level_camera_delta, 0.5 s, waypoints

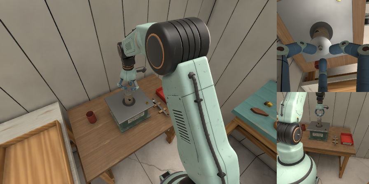R -53 528 533, 0 100 0, -22 0 -97, 27, tips 0 -22 132, 19 11 132, -19 11 132. Base. Camera 820, 0 73 69, 100 0 0

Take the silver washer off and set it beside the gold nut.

R488496502500497500503t500496503i504502504m496502504
